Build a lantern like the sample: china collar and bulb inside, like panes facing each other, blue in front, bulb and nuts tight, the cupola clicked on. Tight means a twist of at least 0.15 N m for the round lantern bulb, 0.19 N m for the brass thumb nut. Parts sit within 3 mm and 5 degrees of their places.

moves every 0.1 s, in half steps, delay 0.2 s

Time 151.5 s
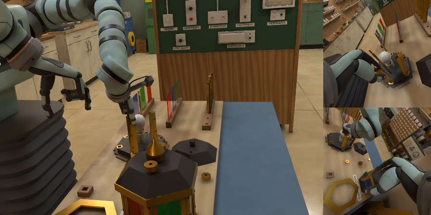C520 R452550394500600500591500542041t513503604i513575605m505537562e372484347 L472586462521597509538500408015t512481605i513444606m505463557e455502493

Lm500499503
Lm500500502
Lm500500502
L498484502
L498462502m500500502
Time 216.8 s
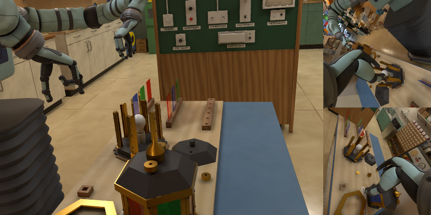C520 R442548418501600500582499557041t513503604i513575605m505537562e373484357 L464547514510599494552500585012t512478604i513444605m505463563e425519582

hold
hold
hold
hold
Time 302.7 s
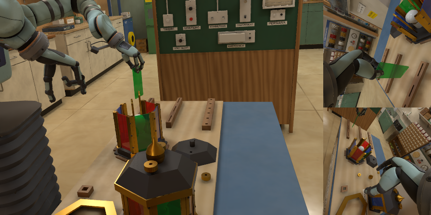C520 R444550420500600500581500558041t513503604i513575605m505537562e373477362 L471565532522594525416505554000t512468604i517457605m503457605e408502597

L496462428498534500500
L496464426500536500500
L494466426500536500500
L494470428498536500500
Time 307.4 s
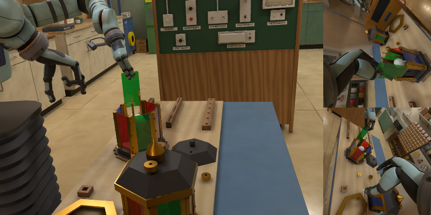C520 R444550419500600500581500558041t513503604i513575605m505537562e373477362 L470561492533594504475505597000t512468604i517458605m503457605e423504579

L496546502
L496546502
L496548502
L498548502
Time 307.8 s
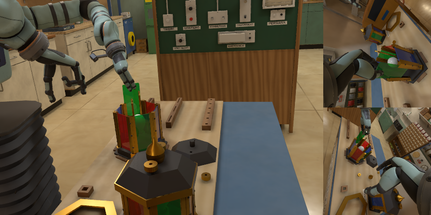C520 R444550419500600500581500558041t513503604i513575605m505537562e373477362 L469571492533594504475505597000t512468604i517458605m503457605e424510578

L498542502
L496534502
L498522502
L498514502
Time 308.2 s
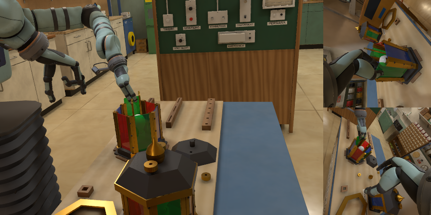C520 R444550419500600500581500558041t513503604i513575605m505537562e373477362 L469582492533594504475505597000t512468604i517458605m503457605e425518578

hold
hold
hold
Lt500493498i500505498m501502499
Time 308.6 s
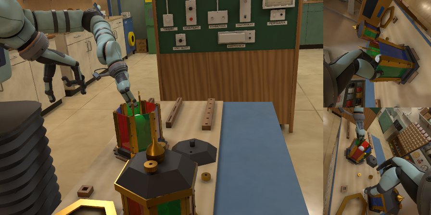C520 R444550419500600500581500558041t513503604i513575605m505537562e373477362 L469586492533594504475505597000t512468604i517458605m503458605e425521578

Lt499500500i500501500m500501500
Lt500501500i500499500m500499500
Lt500501500i500498500m500498500
L498500502t500502500i500497500m500497500
Lt500502500i500493501m500497500
Lt501507500i500487500m500491500
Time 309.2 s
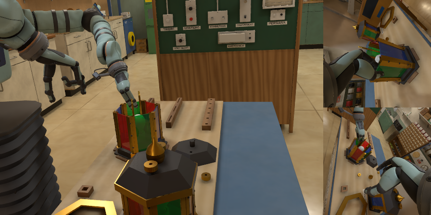C520 R444550419500600500581500558041t513503604i513575605m505537562e373477362 L469586492533594504475505597002t512471604i517457606m503456605e425521578

Li500487500
Lt501503500i501490499
Lt500499500i501498499
L498484500t500498500
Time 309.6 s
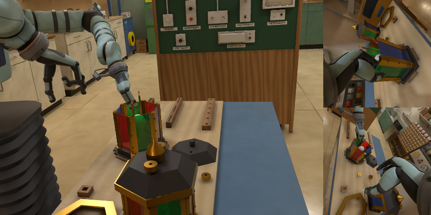C520 R444550419500600500581500558041t513503604i513575605m505537562e373477362 L469586492533594504475505597017t512477604i517447606m503448605e425521578

L498464500
L498446502
L498436502e498448502
L498424500500500506500e498438498
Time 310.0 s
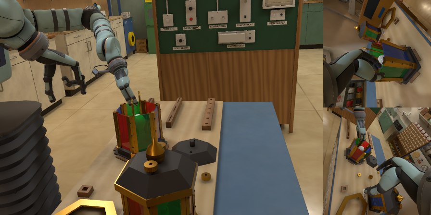C520 R444550419500600500581500558041t513503604i513575605m505537562e373477362 L469582492533594504475505597016t513475604i518446605m503446605e425519578

L500410500498500512500e496432494
L500404502498500516500e492438498
L500404502498500518500
L500418502498500516500
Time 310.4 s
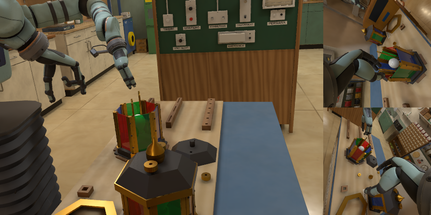C520 R444550419500600500581500558041t513503604i513575605m505537562e373477362 L469564492528596503475504597016t513475604i518446605m503446605e424506578

L500438500498500512500
L498464502498500508500
L498484502
hold
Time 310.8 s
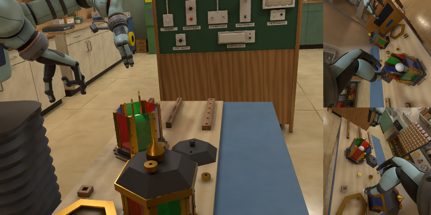C520 R444550419500600500581500558041t513503604i513575605m505537562e373477362 L469549492518598502475503597016t513475604i518446605m503446605e422497578

hold
hold
B503502497
B513509487
B526517474
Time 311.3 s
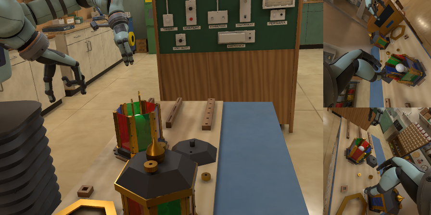C520 R444550419500600500581500558041t513503604i513575605m505537562e373477362 L469548492517599501475503597016t513475604i518446605m503446605e422497578

L510504508500500502500 B536523464
L514506509 B542527459
B542527460
B535522466
